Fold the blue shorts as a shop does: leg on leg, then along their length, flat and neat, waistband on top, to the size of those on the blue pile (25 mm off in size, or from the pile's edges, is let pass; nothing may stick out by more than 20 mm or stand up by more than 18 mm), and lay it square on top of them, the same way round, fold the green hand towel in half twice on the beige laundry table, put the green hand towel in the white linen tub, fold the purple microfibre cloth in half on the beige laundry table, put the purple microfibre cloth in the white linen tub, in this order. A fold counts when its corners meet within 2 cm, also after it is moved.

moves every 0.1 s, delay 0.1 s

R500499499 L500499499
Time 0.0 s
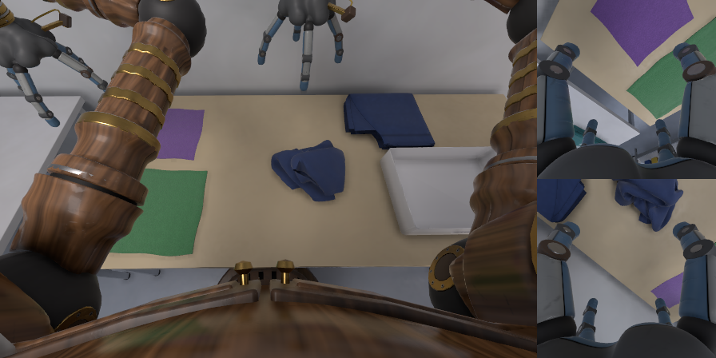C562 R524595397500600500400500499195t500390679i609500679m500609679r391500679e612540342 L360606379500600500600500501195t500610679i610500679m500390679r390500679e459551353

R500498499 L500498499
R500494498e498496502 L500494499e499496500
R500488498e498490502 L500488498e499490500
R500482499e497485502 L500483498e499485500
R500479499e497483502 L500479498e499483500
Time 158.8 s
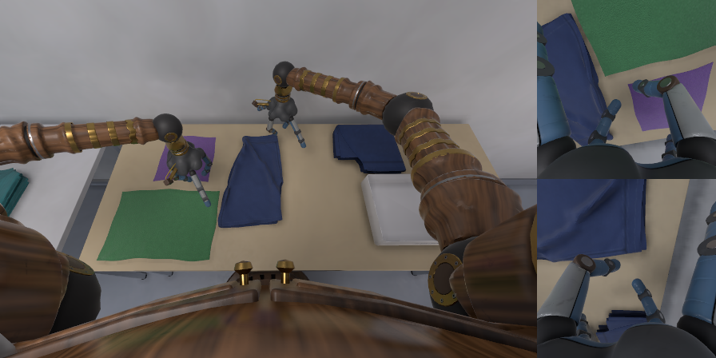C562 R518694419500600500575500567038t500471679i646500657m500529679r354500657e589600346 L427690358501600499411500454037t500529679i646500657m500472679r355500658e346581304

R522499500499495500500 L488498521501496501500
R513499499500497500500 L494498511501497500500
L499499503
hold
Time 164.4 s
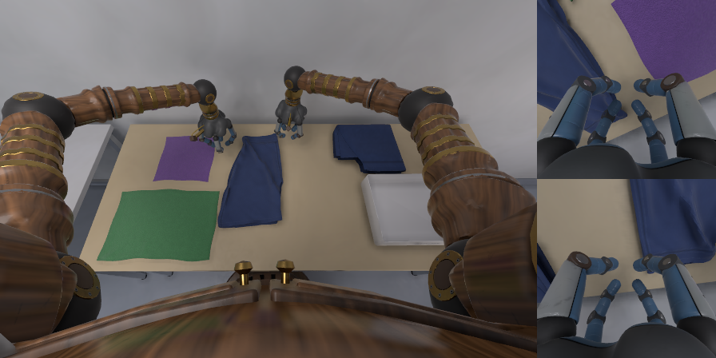C562 R526697417500600499441501581044t500466678i531500677m500530678r469500677e596596345 L448697401500600499401500489038t500531677i527500676m500473676r473500677e377587334

R499501501500486500500r498500501 L509501511501504500500
R499501501500487500500e492498503 L509501511501504500500e516502509
R499501501501487500500 L509502511500504500500e518502510
R498500502501487501500 L508502511500504500500e518505509
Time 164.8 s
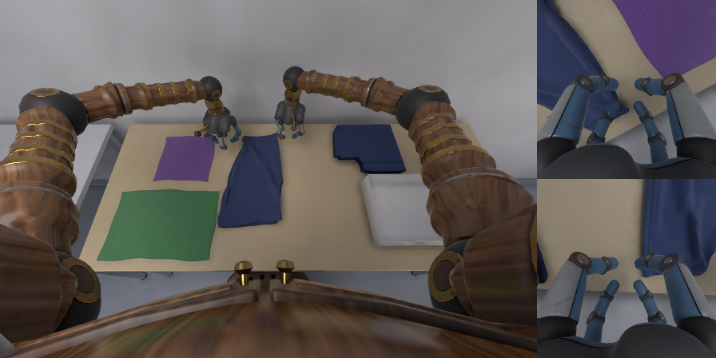C562 R526698417500600499425501567047t500466679i533500678m500533679r466500679e595595346 L452698407500600500400500495048t500534679i533500679m500467679r467500679e383587337

R498501501500487501500 L508501511501504500500e516504508
R499502501500487500500 L508501510501504500500
R498501502500488500500 L508501509500503500500
R498501502500488500500 L508501509500503500500
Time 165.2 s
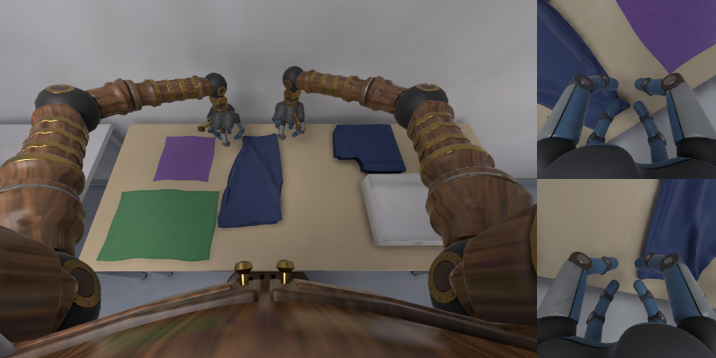C562 R525699419500600499413500550047t500466679i533500678m500533679r466500679e593595346 L455699412500600500400500501048t500534679i533500679m500467679r467500679e389588340

R499501502500489500500 L507501509501503500500
R499501502500489500500 L506501509501503500500
R498501502501490500500 L507500508501503500500
R498501501501490500500 L506500508500503500500
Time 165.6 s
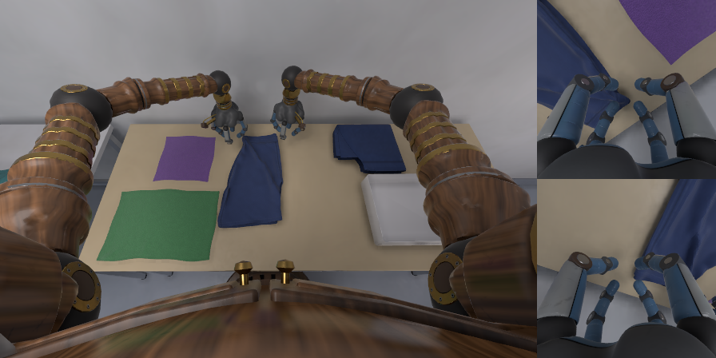C562 R524700420500600499406500534047t500466679i533500678m500533679r466500679e591595347 L459700416500600500400500506048t500534679i533500679m500467679r467500679e395589342

R498500501500491500500e489499503 L506500507500503500500
R498500502500492500500 L506501507501503500500
R499500502500492500500 L505501506501503500500
R499501501500492500500 L505500505
